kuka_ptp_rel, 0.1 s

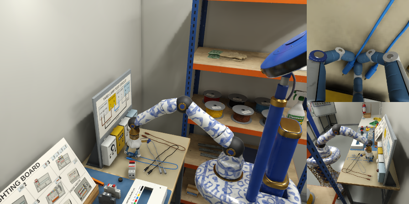R joints 9 52 15 76 -15 53 -77, 628 2 -1, 1 0 -100, 7 100 0, 8, tips 0 -16 132, 6 3 132, -12 7 132. Torso joints 521. Base. Camera 119 1094 1013, 30 -84 -46, -94 -34 1

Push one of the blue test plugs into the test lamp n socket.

GRIP(7.0)
SET_index({index_x -1.0, index_y -0.6, index_z 0.0})
